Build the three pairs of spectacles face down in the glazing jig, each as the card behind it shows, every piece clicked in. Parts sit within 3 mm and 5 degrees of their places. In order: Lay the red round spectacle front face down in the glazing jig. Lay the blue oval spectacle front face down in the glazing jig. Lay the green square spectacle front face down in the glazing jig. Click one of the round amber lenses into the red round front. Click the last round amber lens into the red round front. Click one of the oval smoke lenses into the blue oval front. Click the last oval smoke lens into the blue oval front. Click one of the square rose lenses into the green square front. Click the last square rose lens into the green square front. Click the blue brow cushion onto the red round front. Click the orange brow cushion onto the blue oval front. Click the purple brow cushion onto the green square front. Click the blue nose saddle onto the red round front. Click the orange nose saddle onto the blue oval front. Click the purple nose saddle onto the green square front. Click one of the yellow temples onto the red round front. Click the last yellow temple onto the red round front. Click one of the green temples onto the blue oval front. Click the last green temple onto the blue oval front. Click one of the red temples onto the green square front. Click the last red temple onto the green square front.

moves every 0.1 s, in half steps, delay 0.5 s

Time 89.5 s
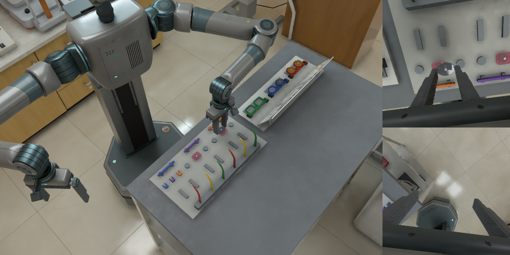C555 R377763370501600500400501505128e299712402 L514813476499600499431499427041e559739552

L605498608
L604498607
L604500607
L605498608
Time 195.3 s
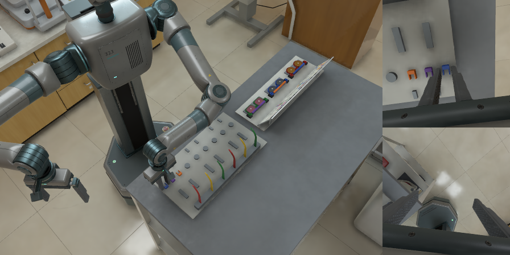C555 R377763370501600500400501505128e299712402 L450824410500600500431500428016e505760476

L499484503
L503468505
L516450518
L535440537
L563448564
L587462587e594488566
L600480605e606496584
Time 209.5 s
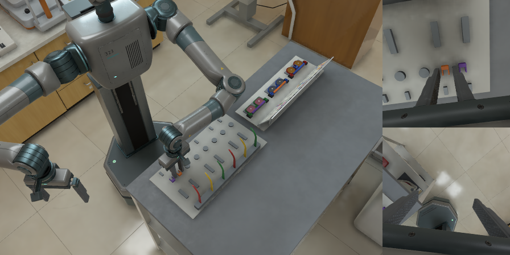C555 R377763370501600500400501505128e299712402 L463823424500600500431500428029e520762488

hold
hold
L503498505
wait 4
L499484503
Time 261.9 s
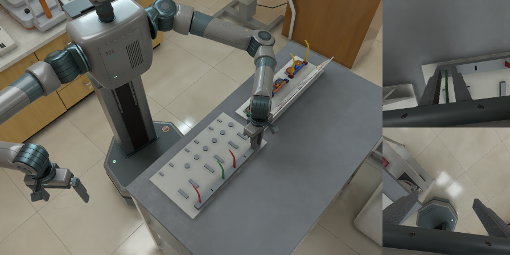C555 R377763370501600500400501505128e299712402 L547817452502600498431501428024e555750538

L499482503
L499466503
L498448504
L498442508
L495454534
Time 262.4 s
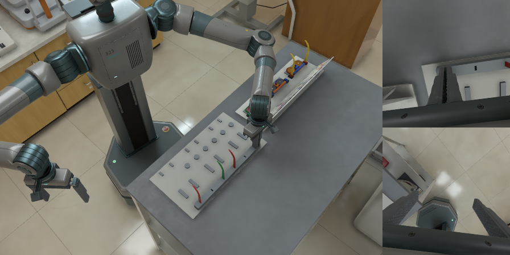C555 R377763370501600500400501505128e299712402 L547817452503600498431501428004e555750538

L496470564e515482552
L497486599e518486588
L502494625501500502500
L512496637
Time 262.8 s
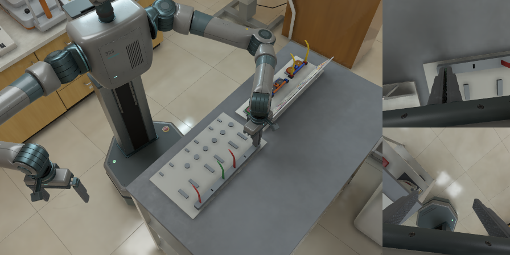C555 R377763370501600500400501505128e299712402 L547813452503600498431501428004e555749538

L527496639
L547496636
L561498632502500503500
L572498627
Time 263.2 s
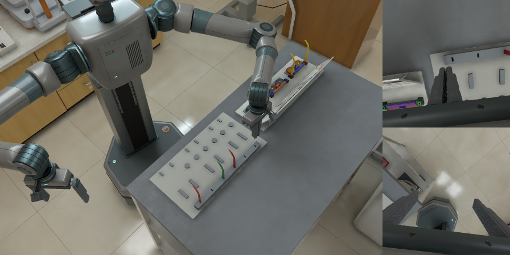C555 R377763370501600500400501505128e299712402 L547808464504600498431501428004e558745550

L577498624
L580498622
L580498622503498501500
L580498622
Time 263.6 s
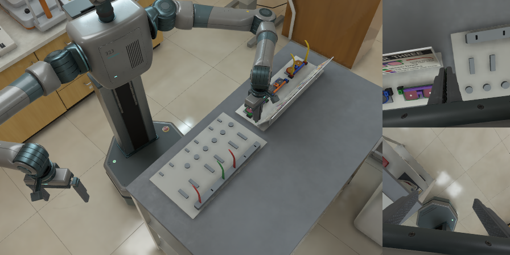C555 R377763370501600500400501505128e299712402 L552808483503600498431500428004e559744566

L581498624
L582498621
L580498622
L580498622
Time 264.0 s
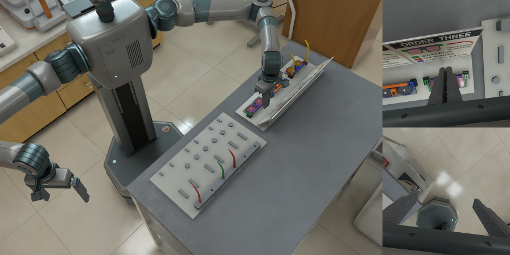C555 R377763370501600500400501505128e299712402 L565808504501600499431500428004e556739590

L582498621
L576502615503500501500
L570506605
L554514584
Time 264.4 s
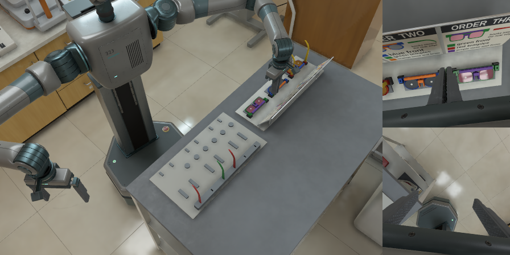C555 R377763370501600500400501505128e299712402 L576808520501600499431500427004e553736601

L539518561
L523514535
hold
hold
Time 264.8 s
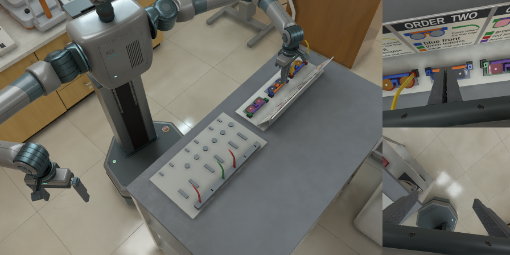C555 R377763370501600500400501505128e299712402 L589808538500600500431500427004e548731612

hold
hold
hold
hold
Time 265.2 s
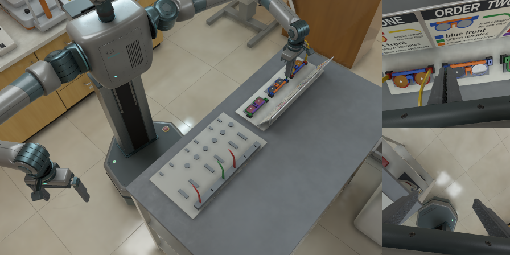C555 R377763370501600500400501505128e299712402 L595811548500600500431500427004e546730616

L497498499
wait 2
L496502500498500501500
L496506500
L496510500
L498510501
L498512501
L498512501
L498512501499500498500
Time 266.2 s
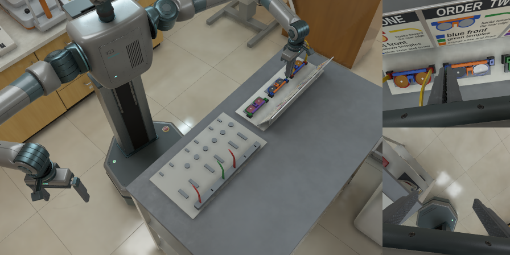C555 R377763370501600500400501505128e300712402 L595811548500600500431500428004e546730616

L498512501
L498514501
L498520501
hold
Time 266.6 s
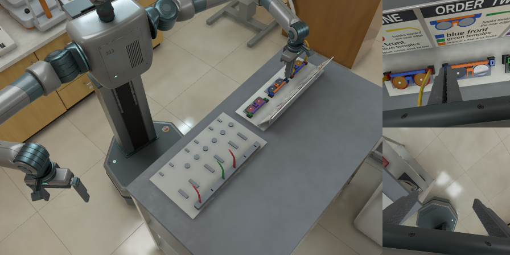C555 R377763370501600500400501505128e299712402 L595813548500600500431500427004e546730616

hold
L498508501
L498500501
L498498501
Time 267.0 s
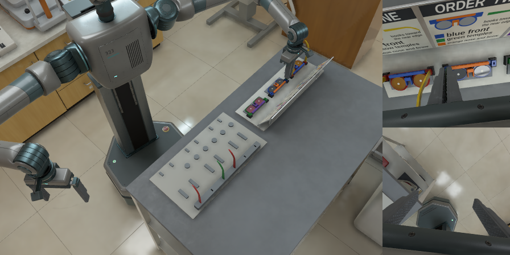C555 R377763370501600500400501505128e300712402 L595814548500600499431500427004e546730616

hold
hold
hold
L498498501500500500512
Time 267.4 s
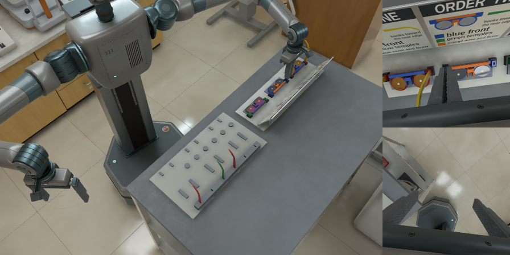C555 R377763370501600500400501505128e300712401 L595814548500600500431500427004e546730616

hold
hold
hold
L499496498
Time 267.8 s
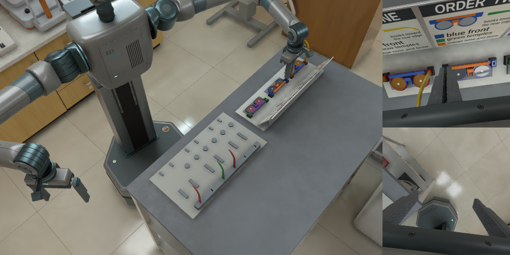C555 R377763370501600500400501505128e300712401 L595814548500600500431500428004e546730616

L506496491
L517494482
L529492472
L533488462e522510457
L507490448e521510455
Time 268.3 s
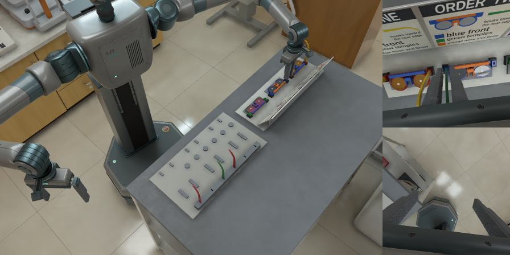C555 R377763370501600500400501505128e299712402 L595814548500600500431500428016e546730616

L473492432
L436494415
L413496401499500498508
L399496391
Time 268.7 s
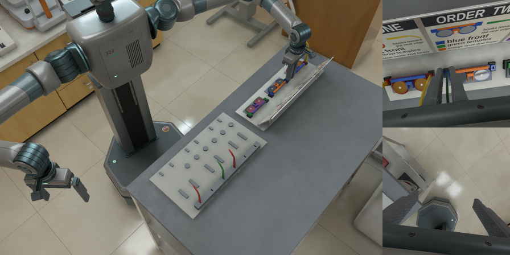C555 R377763370501600500400501505128e299712402 L598814545500600500431500428016e548732614

L396498386
L393498385
L393498385
L393498385e524526411
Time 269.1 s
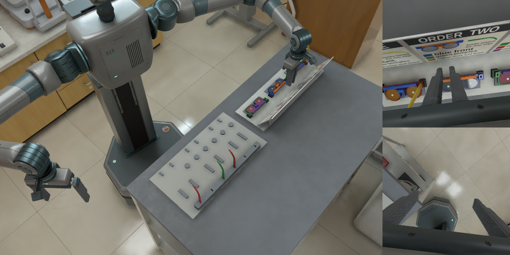C555 R377763370501600500400500505128e300712402 L594813534500600500431500427017e551733608

L393498385e523526402
L395498384e521526392
L393498385e518526387
L393498385
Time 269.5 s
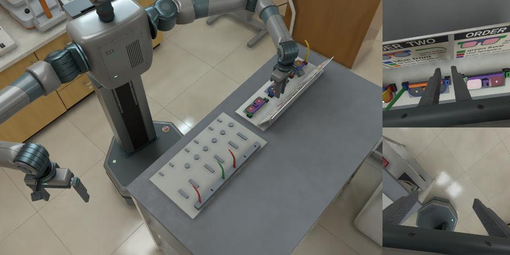C555 R377763370501600500400501505128e299712402 L579813516501600500431500427024e553736600

L393498385
L395498384
L395498384499500503500
L393498385
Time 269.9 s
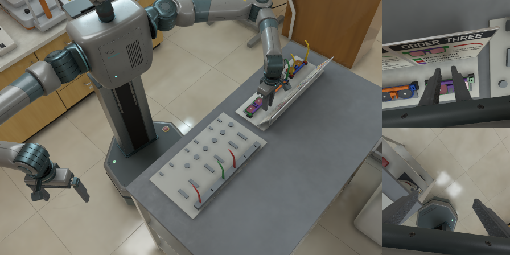C555 R377763370501600500400501505128e299712402 L560813496501600500431500427024e558742582

L393498385
L394498387500500500500e475518357
L394498387
L396498386
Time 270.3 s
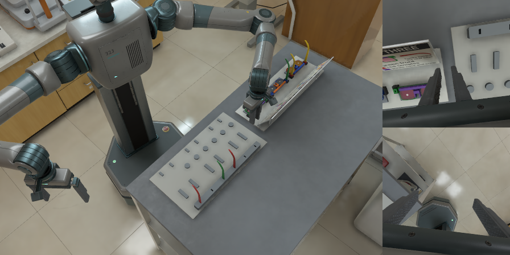C555 R377763370501600500400501505128e299712402 L546813480501600500431500427024e559745567

L396498386
L395498384
L396498386
L406498387e433500369
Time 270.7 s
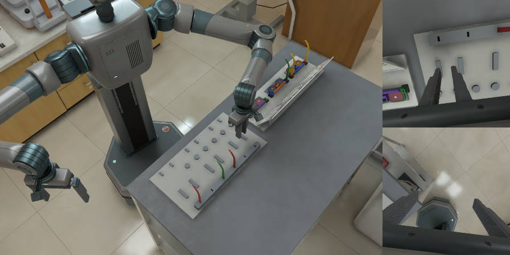C555 R377763370501600500400501505128e299712402 L528813460500600500431500427024e555750540

L419500393
L446506411
L468514435
L486514464
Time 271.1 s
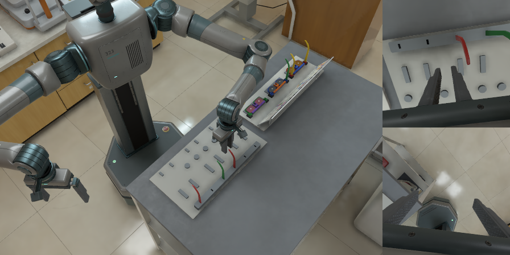C555 R377763370501600500400501505128e299712402 L514813444500600500431500427024e550751524

L495508484498500501500
hold
hold
hold
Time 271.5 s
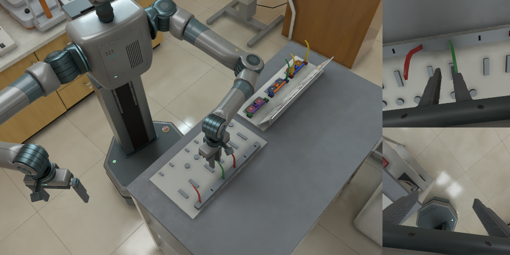C555 R377763370501600500400501505128e299712402 L501813426500600501431501427024e538752503

hold
hold
L502498503
hold
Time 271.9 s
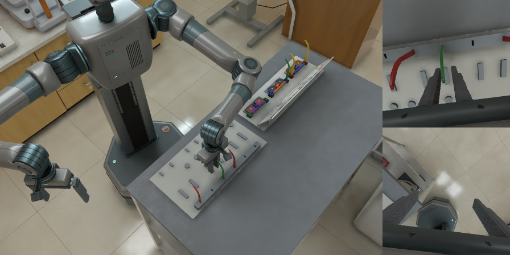C555 R377763370501600500400501505128e299712402 L501815424500600500431500427024e537752501

hold
L502498503
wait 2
L510504494499500498500
L523508483498500497500
L536512470497500495500
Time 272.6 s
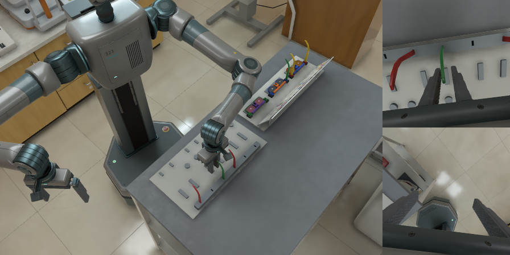C555 R377763370501600500400501505128e299712402 L501815424500600500431500427024e537752501

L543510460495502496500
L545508459
L542506461
L532504472
L523500483499500498500
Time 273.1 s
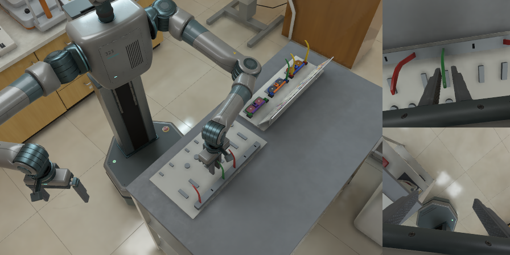C555 R377763370501600500400501505128e299712402 L504816421501600499431500427024e536752500

L512498492
hold
hold
L501498502500500500476
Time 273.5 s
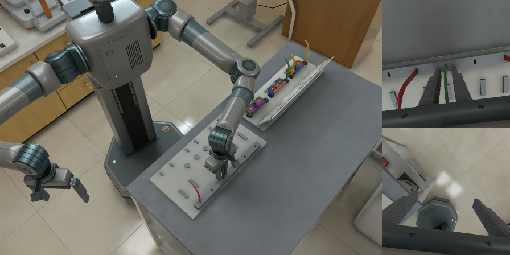C555 R377763370501600500400501505128e299712402 L510817415502600498431500428024e535752498

hold
hold
hold
hold
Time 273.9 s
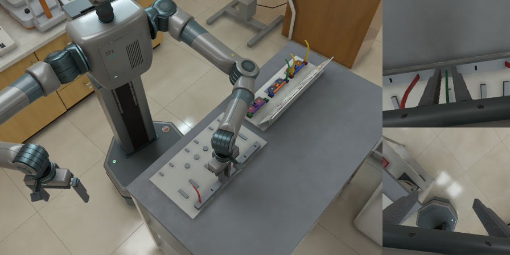C555 R377763370501600500400501505128e299712402 L512817414503600498431500428024e534752497

hold
L499484503
L498466504
L498448504
L496442509
L491454534
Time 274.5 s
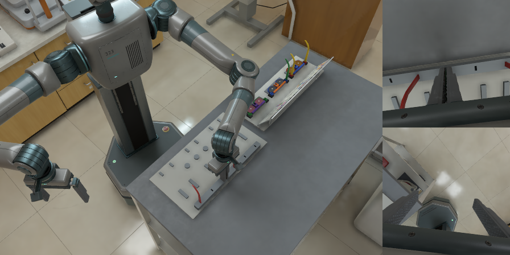C555 R377763370501600500400501505128e299712402 L512817414502600498431500428004e534751497

L483472566e532492539
L476486601e546502565
L474492626
L479494642
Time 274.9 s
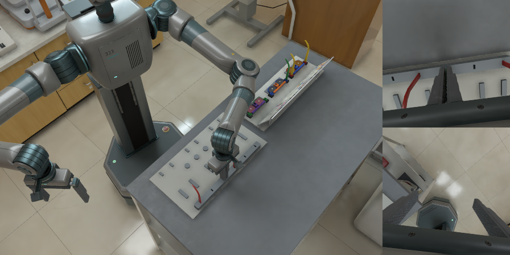C555 R377763370501600500400501505128e299712402 L511814414503600498431500428004e535750497

L491496649
L516498647
L543498641
L568500632504498502500
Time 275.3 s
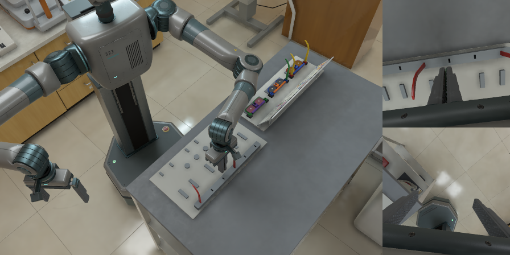C555 R377763370501600501400501505128e299712402 L509808421503600497431500428004e539748502

L585500626
L594498620e540482641
L597498618e534476642
L599498617501500502500
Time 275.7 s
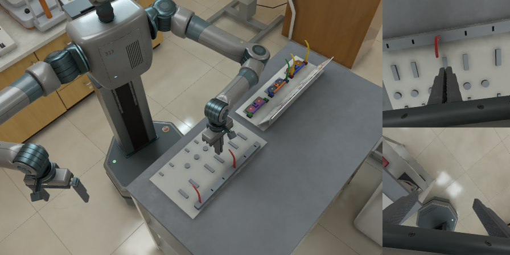C555 R377763370501600500400501505128e299712402 L508807445503600497431500428004e550750523

L599500617
L598498616501500502500
L598498616503500501500
L598498616
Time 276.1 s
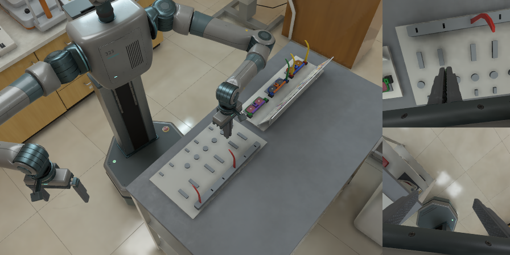C555 R377763370501600500400501505128e299712402 L519808462502600498431500428004e555749539

L598498616
L599498617
L598498616
L598498616503500501500
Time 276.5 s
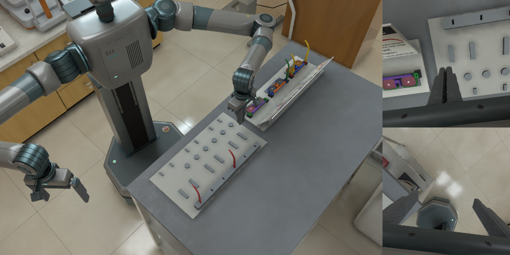C555 R377763370501600500400501505128e299712402 L534808480501600499431500428004e559745562

L597500614
L593502609
L585506600
L568514580
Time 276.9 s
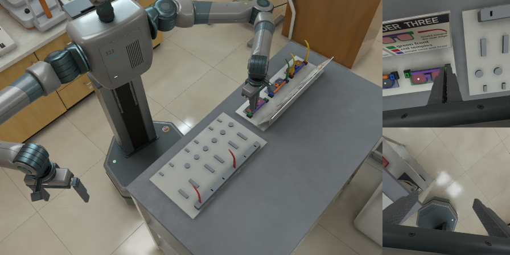C555 R377763370501600500400501505128e299712402 L552808500500600499431500428004e557740588

L549518559
L527516535
hold
hold
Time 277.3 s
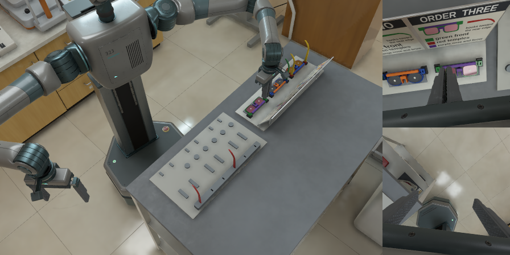C555 R377763370501600500400501505128e299712402 L567808517500600500431500428004e553736602

hold
hold
hold
hold
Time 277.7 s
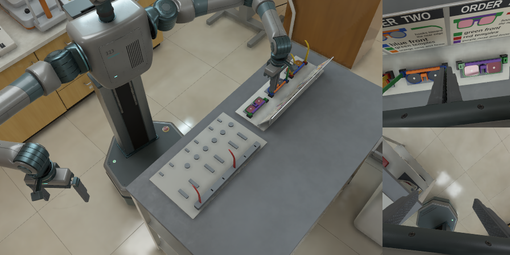C555 R377763370501600500400501505128e299712402 L574811525500600500431500428004e551734607

hold
L497498499
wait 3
L498500501498500501500
L498504501498498501500
L498508501
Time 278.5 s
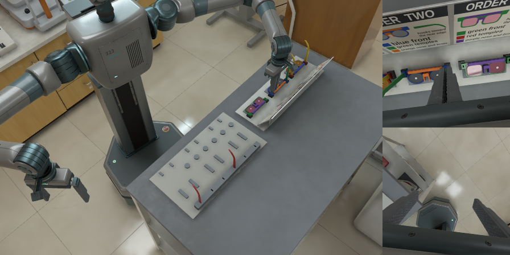C555 R377763370501600500400501505128e300712402 L574811526500600501431500428004e551734607

L498512501
L498512501
L498514501
L498512501
L498514501e503500493
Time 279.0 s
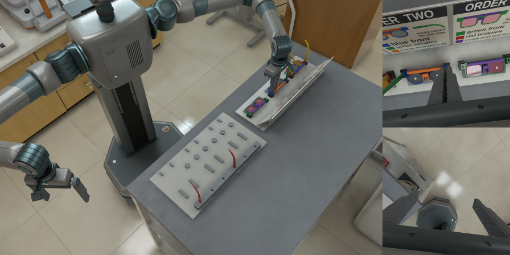C555 R377763370501600500400501505128e299712402 L574811526500600500431500427004e551734607

L498514501e503498493
L498520501
L498520501
L498518501
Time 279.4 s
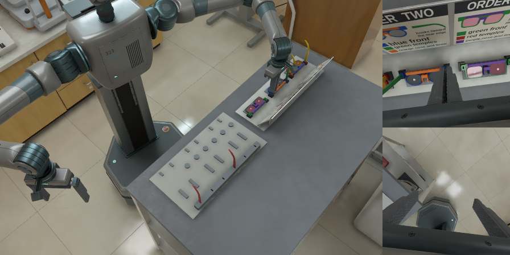C555 R377763370501600500400501505128e299712402 L574814526499600500432500427004e551735607

L498508501
L499500503
L499498503
hold
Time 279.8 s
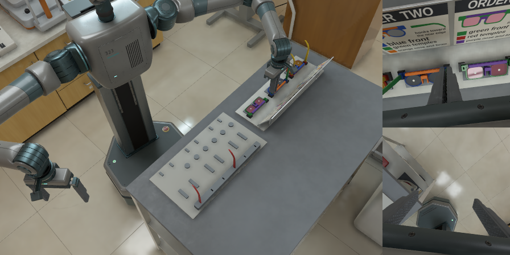C555 R377763370501600500400501505128e300712402 L574814526500600500432500427004e551734607

hold
hold
L498498501500500500512
hold
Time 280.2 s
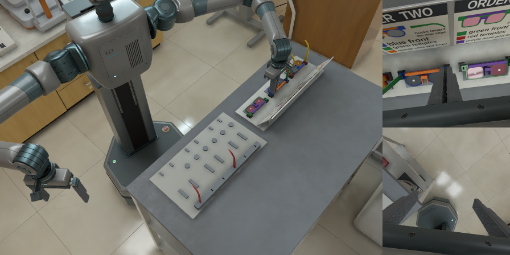C555 R377763370501600500400501505128e300712401 L574814526500600500432500427004e551734607

hold
L498498501
L500498500
L507496493
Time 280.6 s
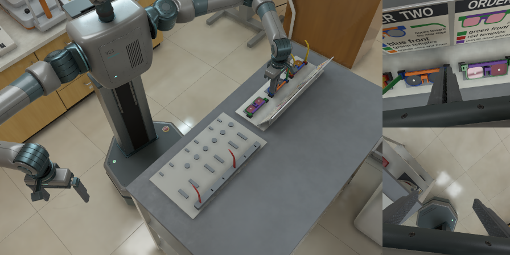C555 R377763370501600500400501505128e299712402 L574814526499600500432500427004e551734607

L518494484
L529490472
L532490461
L506490446
L473494432
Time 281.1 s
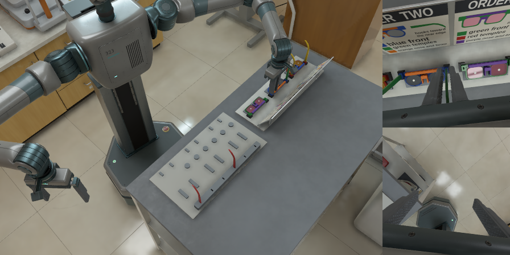C555 R377763370501600500400501505128e299712402 L574814526499600500432500427016e551734607

L437496412
L414496399499500498508
L400498388e522524408
L398498385
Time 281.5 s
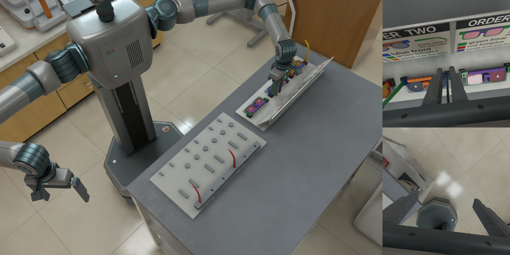C555 R377763370501600500400501505128e299712402 L579813520499600500432500427016e553736601

L395498384
L394498383
L394498383
L394498383
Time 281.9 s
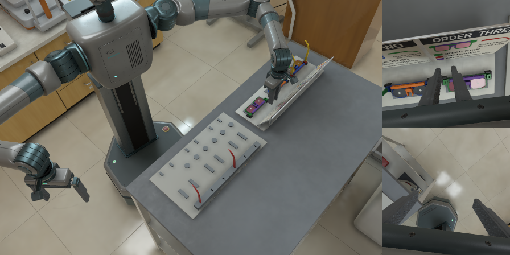C555 R377763370501600500400501505128e299712402 L570813508499600500432500427024e555739593

L394496383
L395496384e489522360
L395498384e481518355
L397498383e474516355
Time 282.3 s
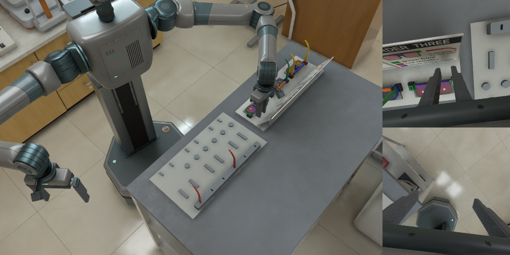C555 R377763370501600500400501505128e299712402 L554813489500600500432500427024e558743577

L395498384e466518358
L397498383e459514358
L405498385
L420500390
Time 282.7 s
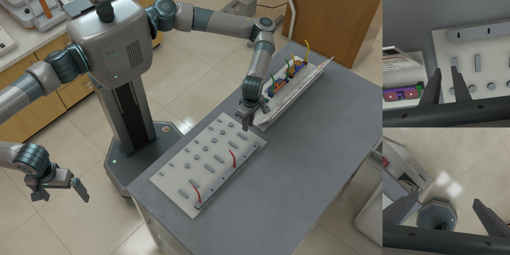C555 R377763370501600500400501505128e299712402 L538812471500600500432500427024e558748556

L445506410
L470514434
L488514463
hold
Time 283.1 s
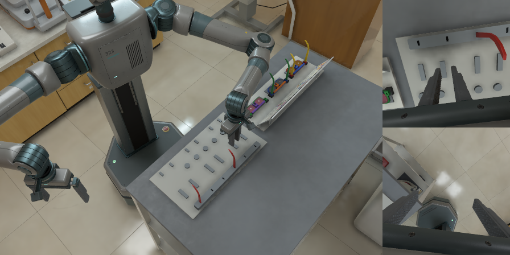C555 R377763370501600500400501505128e299712402 L520813450500600501432500427024e552750529

L500502496
hold
hold
hold
